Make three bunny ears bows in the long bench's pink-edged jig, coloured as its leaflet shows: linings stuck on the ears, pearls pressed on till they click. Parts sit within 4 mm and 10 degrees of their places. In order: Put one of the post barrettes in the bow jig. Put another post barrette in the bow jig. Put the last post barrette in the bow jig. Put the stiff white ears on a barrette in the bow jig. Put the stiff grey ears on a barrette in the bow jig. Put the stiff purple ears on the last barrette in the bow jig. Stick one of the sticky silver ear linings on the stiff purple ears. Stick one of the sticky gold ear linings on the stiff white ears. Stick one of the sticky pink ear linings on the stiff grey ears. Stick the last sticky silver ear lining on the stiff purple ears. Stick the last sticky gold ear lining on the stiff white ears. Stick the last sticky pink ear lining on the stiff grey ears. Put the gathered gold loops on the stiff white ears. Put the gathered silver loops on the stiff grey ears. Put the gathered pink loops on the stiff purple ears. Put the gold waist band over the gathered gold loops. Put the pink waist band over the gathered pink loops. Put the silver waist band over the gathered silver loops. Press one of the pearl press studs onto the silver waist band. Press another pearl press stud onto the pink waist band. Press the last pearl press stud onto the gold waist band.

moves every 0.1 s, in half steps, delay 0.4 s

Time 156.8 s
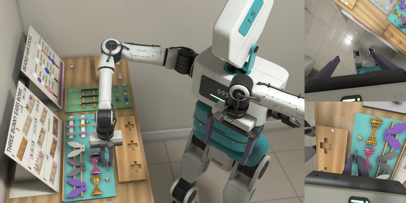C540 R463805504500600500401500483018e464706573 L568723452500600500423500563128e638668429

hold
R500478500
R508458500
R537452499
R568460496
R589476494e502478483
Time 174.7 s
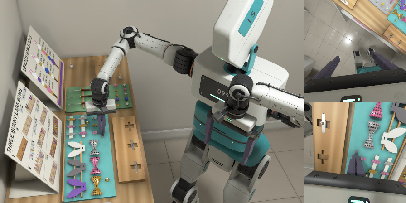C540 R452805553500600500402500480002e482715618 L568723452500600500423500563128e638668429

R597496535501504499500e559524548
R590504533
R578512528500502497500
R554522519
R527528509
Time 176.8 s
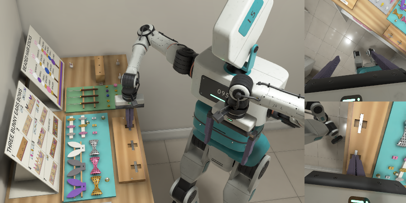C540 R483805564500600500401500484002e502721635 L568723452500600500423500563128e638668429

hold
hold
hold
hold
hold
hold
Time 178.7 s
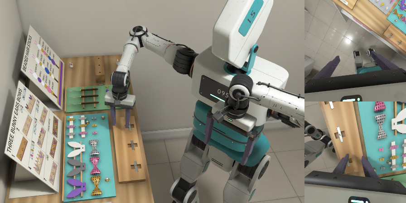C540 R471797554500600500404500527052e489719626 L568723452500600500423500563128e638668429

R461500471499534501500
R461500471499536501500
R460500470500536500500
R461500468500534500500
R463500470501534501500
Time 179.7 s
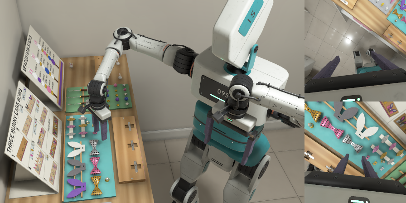C540 R450797538500600500442500582052e473711605 L568723452500600500423500563128e638668429

R463502470500532500500
R468508475500526500500
R476512482499518501500
R487512490
R496510499
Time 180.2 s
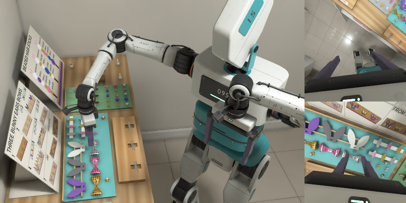C540 R440797530500600500469500595052e469708596 L568723452500600500423500563128e638668429

hold
hold
R500500500
hold
R500502500
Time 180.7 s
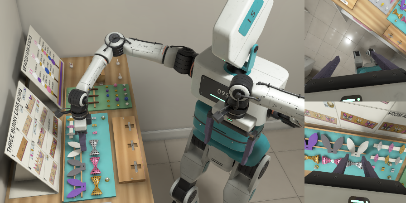C540 R434799526500600500483500599052e467708589 L568723452500600500423500563128e638668429

R501514501
R501524501
R501526501
R500520500
hold
R501502499
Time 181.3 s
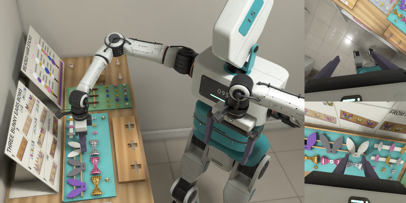C540 R435802526500600500483500599052e467708589 L568723452500600500423500563128e638668429

R501500499500500500460
R500500500500500500460
R500500500500500500460
hold
R500500500500500500461
hold
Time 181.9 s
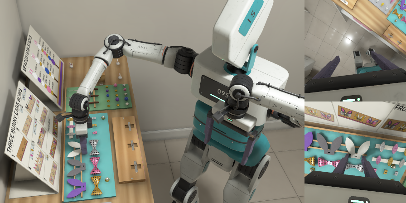C540 R435805526500600500483500599052e466709588 L568723452500600500423500563128e638668429

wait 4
R503480500
R508458500
R537454505
R571464510
R592480513
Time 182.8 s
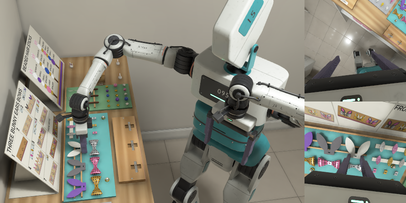C540 R435805526500600500483500599039e466709588 L568723452500600500423500563128e638668429

R599494515
R602500515
R604502513
R604502513
R601500513
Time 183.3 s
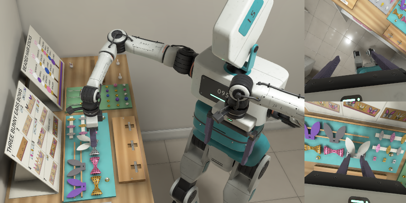C540 R448796528499600499483501599039e470708598 L568723452500600500423500563128e638668429

R591502512
R578504511501502499500
R557512507
R534518505
R516516501
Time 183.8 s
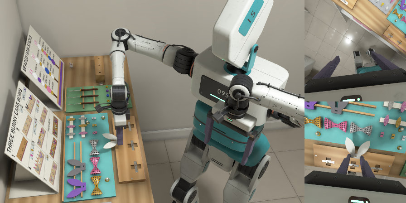C540 R477796532499600499483500599039e473711605 L568723452500600500423500563128e638668429

R506512500
hold
R499502501
hold
hold
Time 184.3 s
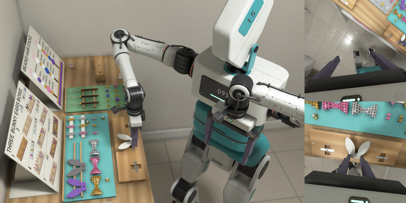C540 R490799533500600500484500599039e472711603 L568723452500600500423500563128e638668429

R500506500500498500500
R500512500
R500514500
R500512500
R500512500
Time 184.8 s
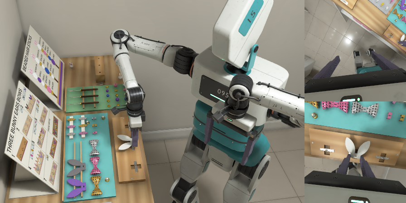C540 R490800533500600500484500599039e472712603 L568723452500600500423500563128e638668429

R500512500
R500514500
R500512500
R500506500
R500502500
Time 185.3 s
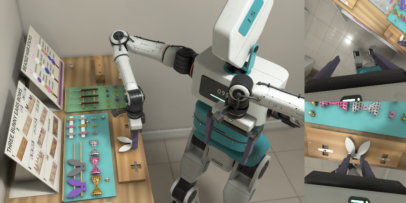C540 R490803533500600500483500599039e471712602 L568723452500600500423500563128e638668429

hold
hold
R500502500500500500511
hold
hold
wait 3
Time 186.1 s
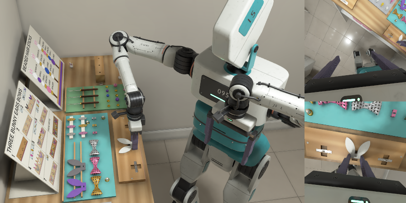C540 R490805533500600500483500599039e471713602 L568723452500600500423500563128e638668429

R500484500
R496464496
R473460479500500500503
R447466466
R430480455e487482468
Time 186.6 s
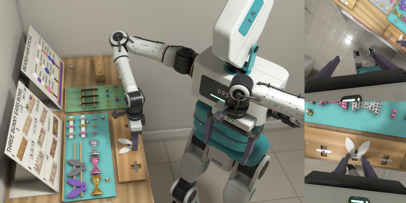C540 R490805534500600500483500599050e471713602 L568723452500600500423500563128e638668429

R421494449e482482455
R418500447e482486447
R420502448e485488449
R420500448
R420498448
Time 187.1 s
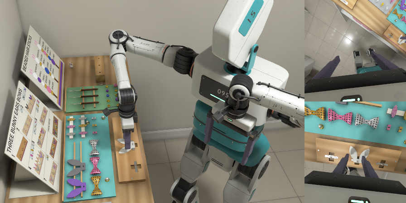C540 R478797525500600500483500599053e469709596 L568723452500600500423500563128e638668429

R421500447
R422500448
R428500454
R440504462
R458508474
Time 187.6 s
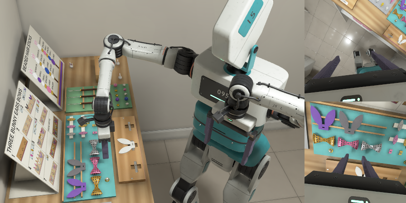C540 R458797512501600501483500599053e466707583 L568723452500600500423500563128e638668429

R476512485
R490512493
R496512499
hold
hold
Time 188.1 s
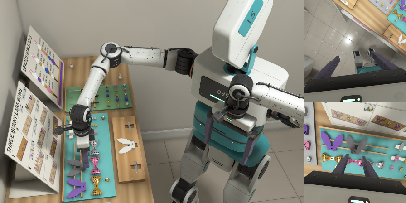C540 R440798501501600501483500599053e464709568 L568723452500600500423500563128e638668429

hold
R501512501
R503524503
R501526501
R500520500
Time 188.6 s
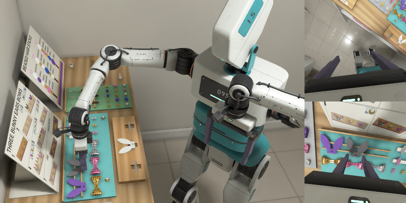C540 R439800500500600500483500599053e464710567 L568723452500600500423500563128e638668429

R500512500
hold
hold
R500500500500500500460
R500500500500500500460
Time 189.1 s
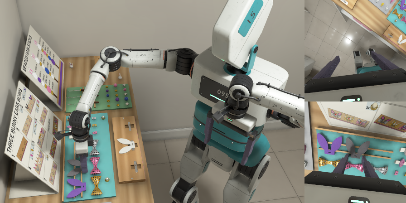C540 R439805500500600500483500599053e464712566 L568723452500600500423500563128e638668429

R500500500500500500460
R500500500500500500460
R500500500500500500490
R500500500500500500490
R500500500500500500490
hold
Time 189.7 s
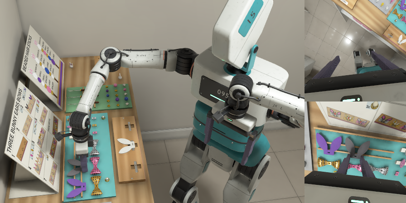C540 R439805500500600500483500599039e464712566 L568723452500600500423500563128e638668429

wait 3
R503478500e502482507
R508458500
R538454501
R572464503
R592480505
R601494505
R603500505
R603500505
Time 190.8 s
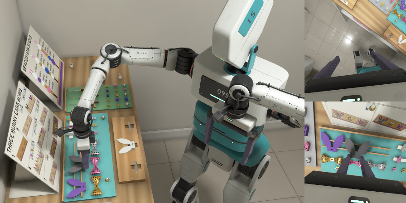C540 R443798500500600500483500599039e464708569 L568723452500600500423500563128e638668429

R602500503
R600500502e500490483
R593502504e500488480
R581504502
R558512503
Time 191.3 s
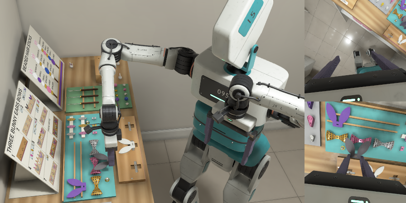C540 R470796502499600500483500599039e464706573 L568723452500600500423500563128e638668429

R534518502
R516518501
R504512501499500499500
R500506500
hold
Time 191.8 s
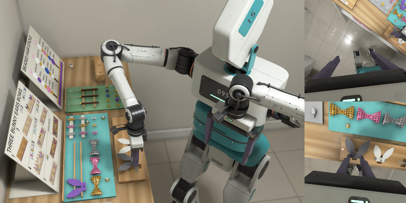C540 R494797502499600500483500599039e464705566 L568723452500600500423500563128e638668429

R499500499
hold
hold
R500506500
R500510500
R500512500
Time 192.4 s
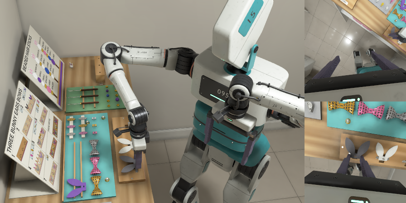C540 R495800502500600500483500599039e464706566 L568723452500600500423500563128e638668429

R500514500
R500514500
R499514501
R499514501
R500512500
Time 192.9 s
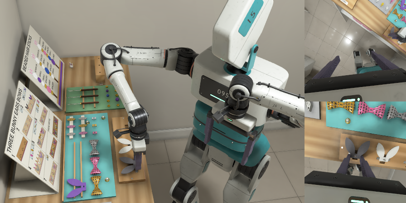C540 R495802502500600500483500599039e464707566 L568723452500600500423500563128e638668429

hold
hold
R500504500500500500511
hold
hold
